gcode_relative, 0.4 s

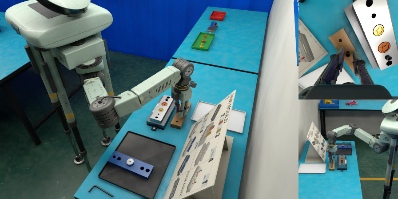R 618 226 853, 0 0 -100, -99 11 0, 26. Base. Camera 1137 -389 1620, -59 48 -65, 66 75 -4

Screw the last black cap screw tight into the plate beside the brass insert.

G91 G1 X0.0 Y0.0 Z0.1 A0.0 B0.0 C0.0 S0.0
